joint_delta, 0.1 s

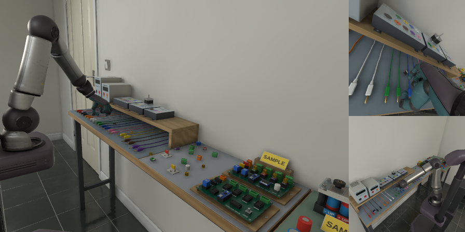R joints -2 17 41 115 -61 52 102, 453 185 50, 0 -1 -100, 92 -39 0, 20, tips 17 22 107, 17 71 107, 6 43 74, -10 40 66, -21 39 60. Torso joints 536. Base. Camera -25 -961 375, 65 72 -24, 75 -66 6

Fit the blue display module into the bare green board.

R407577510421469546513501t501500499i500500500m499500500r500500500l500500500 B500500500
